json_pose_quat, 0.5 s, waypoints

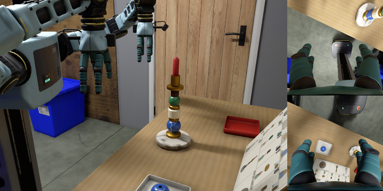R 361 -247 297, 0 0 -100, 0 100 0, 112, tips 19 -66 131, 19 66 131, -19 66 131, -19 -66 131. L 459 148 286, 0 0 -100, 0 -100 0, 112, tips 19 66 131, 19 -66 131, -19 -66 131, -19 66 131. Base. Camera 538 -888 495, -8 93 -35, 100 8 -1
{"right": {"position": [0.361, -0.247, 0.297], "rotation": [0.000, 0.001, -1.000, -0.001], "gripper": 0.112, "thumb": [0.019, -0.066, 0.131], "index": [0.019, 0.066, 0.131], "middle": [-0.019, 0.066, 0.131], "ring": [-0.019, -0.066, 0.131]}, "left": {"position": [0.459, 0.148, 0.286], "rotation": [0.001, -1.000, 0.000, 0.001], "gripper": 0.112, "thumb": [0.019, 0.066, 0.131], "index": [0.019, -0.066, 0.131], "middle": [-0.019, -0.066, 0.131], "ring": [-0.019, 0.066, 0.131]}, "base": [0.000, 0.000, 0.000]}

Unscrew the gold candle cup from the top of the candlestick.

{"right": {"position": [0.361, -0.246, 0.297]}, "left": {"position": [0.459, 0.149, 0.286]}, "base": [0.101, 0.077, 0.060]}
